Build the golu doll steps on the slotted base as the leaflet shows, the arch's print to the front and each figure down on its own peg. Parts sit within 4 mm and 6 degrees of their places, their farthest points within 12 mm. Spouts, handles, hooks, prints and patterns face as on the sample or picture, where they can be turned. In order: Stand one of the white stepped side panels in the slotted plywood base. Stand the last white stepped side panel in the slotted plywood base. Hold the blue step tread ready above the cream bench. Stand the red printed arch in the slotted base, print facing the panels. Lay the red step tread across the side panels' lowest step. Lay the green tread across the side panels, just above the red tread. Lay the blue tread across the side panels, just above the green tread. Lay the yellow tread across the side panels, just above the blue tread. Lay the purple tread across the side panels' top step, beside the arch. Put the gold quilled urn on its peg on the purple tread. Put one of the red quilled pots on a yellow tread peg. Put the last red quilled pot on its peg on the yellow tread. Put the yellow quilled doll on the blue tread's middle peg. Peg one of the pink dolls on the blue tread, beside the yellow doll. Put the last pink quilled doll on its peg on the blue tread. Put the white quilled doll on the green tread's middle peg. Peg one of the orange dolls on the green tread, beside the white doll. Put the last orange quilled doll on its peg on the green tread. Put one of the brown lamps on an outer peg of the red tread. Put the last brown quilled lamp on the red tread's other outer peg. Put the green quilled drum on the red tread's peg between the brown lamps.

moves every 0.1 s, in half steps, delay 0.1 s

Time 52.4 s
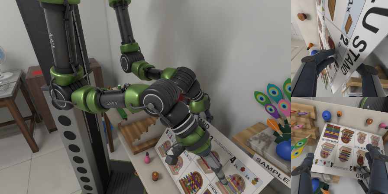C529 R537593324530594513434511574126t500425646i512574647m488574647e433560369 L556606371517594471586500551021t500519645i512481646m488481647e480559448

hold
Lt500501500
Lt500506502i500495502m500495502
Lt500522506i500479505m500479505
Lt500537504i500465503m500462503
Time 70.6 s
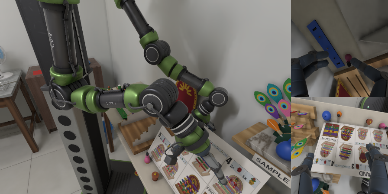C529 R536593324530594513434511574126t500425646i512574647m488574647e433560369 L566638399511599501401511512048t500534630i512468631m488468631e511544439

L498500501
hold
hold
hold
L499498504500516500500
L500498508500532500500
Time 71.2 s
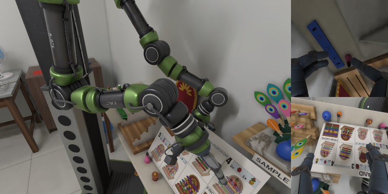C529 R536593324530594513434511574126t500425646i512574647m488574647e433560369 L566638399511599501401511512048t500534630i512468631m488468631e511544439

L499498510498546499500
L501498511498550499500
L501500511498552499500
L501500511500552500500
L502500509500552500500
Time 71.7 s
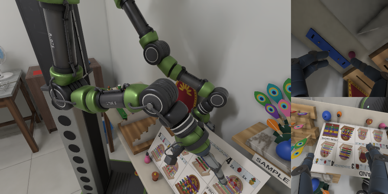C529 R536593324530594513434511574126t500425646i512574647m488574647e433560369 L567638401511599496410512542048t500534630i512468631m488468631e511544439

L502500509500552500500
L502500509500550500500
L501500511500550500500
L501500511502550501500
L504502509502552501500
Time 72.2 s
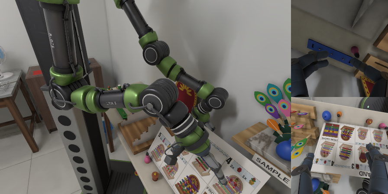C529 R536593324530594513434511574126t500425646i512574647m488574647e433560369 L567639402508599492431512571048t500534630i512468631m488468631e510545438

L504502509502552501500
L504502507502552501500
L504502509502552501500
L504502509502552501500
L504502509502550501500
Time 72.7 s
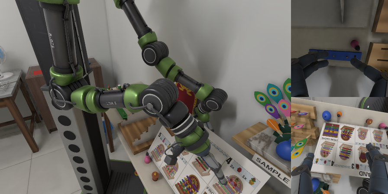C529 R536593324530594513434511574126t500425646i512574647m488574647e433560369 L568640404504599491461510591048t500534630i512468631m488468631e509545438

L504502507502550501500
L504502507502550501500
L504502507502552501500
L504504509502552501500
L506504508502552499500
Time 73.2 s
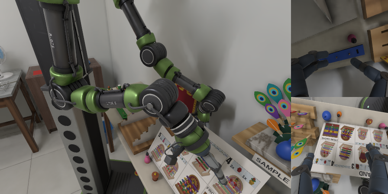C529 R536593324530594513434511574126t500425646i512574647m488574647e433560369 L569640405500600491496509600048t500534630i512468631m488468631e507547438

L506502508502550499500
L504502507502550499500
L504504507502550499500
L504504507502552499500
L504504507502552499500
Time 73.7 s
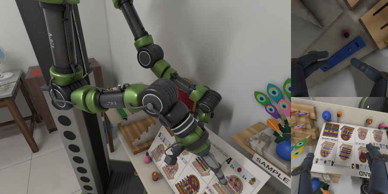C529 R536593324530594513434511574126t500425646i512574647m488574647e433560369 L571641406498600493531507595048t500534630i512468631m488468631e503549440

L504504507502552499500
L506504508503552497500
L506504508503552497500
L506504508503550497500
L506504508501550496500
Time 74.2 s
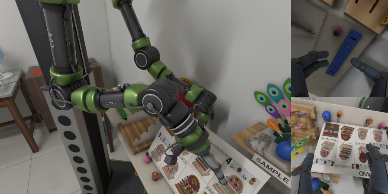C529 R536593324530594513434511574126t500425646i512574647m488574647e433560369 L572642408497600496563505577048t500534630i512468631m488468631e499552443

L504504507501548496500
L505504505501546496500
L503502505501538498500
L503502505501528498500
L501500504501516498500
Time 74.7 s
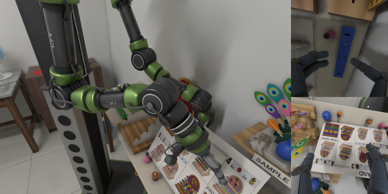C529 R536593324530594513434511574126t500425646i512574647m488574647e433560369 L574643409498600498584503554048t500534630i512468631m488468631e495555447

hold
hold
hold
R498500501 L498500501
R498508501e500510500 L498510501e502510499
R498524501e500526500 L498524501e502524499
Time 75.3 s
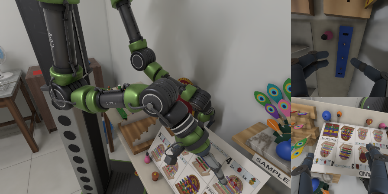C529 R536593324530594513434511574126t500425646i512574647m488574647e433560369 L574644409498600499587502549048t500534630i512468631m488468631e494555448

R498538501e502540499 L499538502e502540499
R498540501e502544499 L500540500e502542501
R498528501e502532499 L500528500e502532501
hold
hold
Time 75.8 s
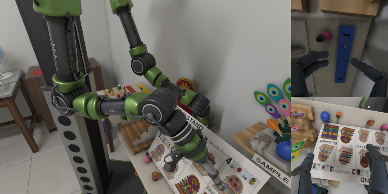C529 R536600324530594513434511574126t500425646i512574647m488574647e433567369 L574650409498600499587502549048t500534630i512468631m488468631e494561448

hold
L500512506
L504524507499502502500
R499500502 L508536510
L510540511
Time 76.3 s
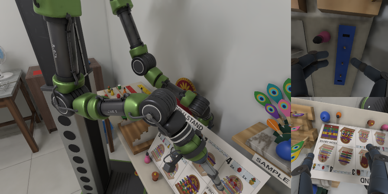C529 R536600324530594513434511574126t500425646i512574647m488574647e433567370 L574653410498600499587503549048t500534630i512468631m488468631e495562447

L508542510
L504538507
L501532504
L499524502
L498516501
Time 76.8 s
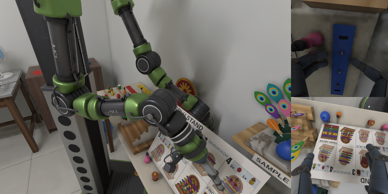C529 R536600324530594513434511574126t500425646i512574647m488574647e433567369 L576661411497600499587503549048t500534630i512468631m488468631e501559444

hold
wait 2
Lt500496500i500504499m500504499
Lt500495500m500505499
hold
Lt500495500i500505500m500505500
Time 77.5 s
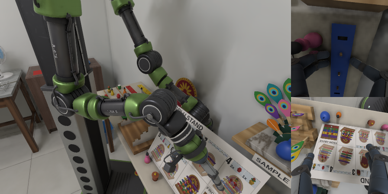C529 R536600324530594513434511574126t500425646i512574647m488574647e433567369 L576662411498600499587503549043t500531630i512470631m488471631e502557443

Lt500495500i500505500m500505500
Lt500499500i500501500m500500501
Lt500497498i500501499m500501499
Lt500496498i500502499m500502499
Lt500495498i500503499m500503499
L499498502
L499496502t500497499
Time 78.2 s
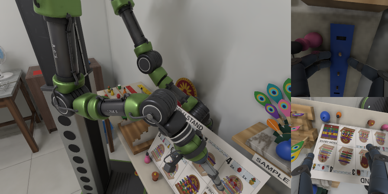C529 R536600324530594513434511574126t500425646i512574647m488574647e433567369 L576662411497600499587503549034t500526629i512474630m488474630e502557443

L499494502t500498499i500503499m500503499
Lt500497499i500503499m500503499
L498492501t500496499i500503499m500504499
L498492501i500504499
Lt500495498
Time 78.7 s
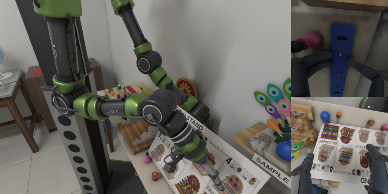C529 R536600324530594513434511574126t500425646i512574647m488574647e433567369 L576661411497600499587503549032t500524628i512475630m488475630e502558444

Lt500494498i500505499m500505499
Lt500493497m500505498
hold
hold
hold
R499490510 L496488499
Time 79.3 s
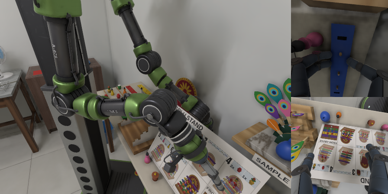C529 R536600324530594513434511574126t500425646i512574647m488574647e433567369 L576661411497600499587503549032t500524628i512475630m488475631e501558444

R500480523 L492474498
R503464542 L485454494
R504452561 L479434492
R506438578 L473410491
R505430588 L469390492
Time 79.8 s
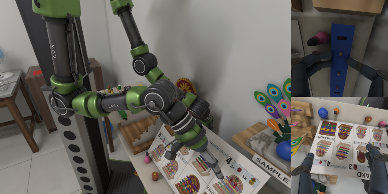C529 R537595331530594513434511574126t500425646i512574647m488574647e431567368 L574653410498600499587503549032t500524628i512475630m488475631e496561447

R508428587 L466376495
R507434581 L463368498
R506448564 L460366502
R504462549 L460364504
R500478529 L461364508
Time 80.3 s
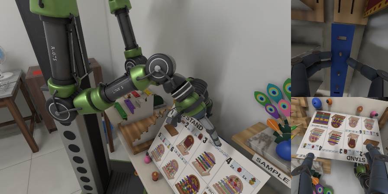C529 R539582347530594512434511574126t500425646i512574647m488574647e432568362 L567628409498600498587503549032t500524628i512475630m488475631e485566453

L460364510
L460366512
L460366512
L460372512
L463382513
